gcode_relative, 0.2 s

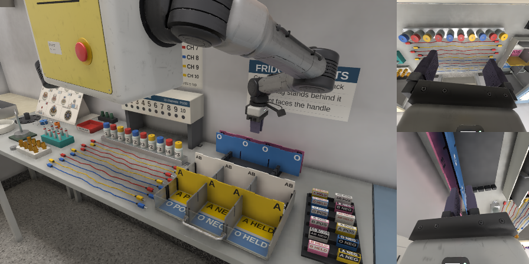R 560 -118 177, 0 0 -100, -100 -5 0, 16. L 394 369 310, 6 -6 -100, -6 -100 5, 94. Base. Camera -354 -528 609, 72 56 -41, 61 -79 -1

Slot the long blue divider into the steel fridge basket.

T1 G91 G1 X8.5 Y1.8 Z-20.7
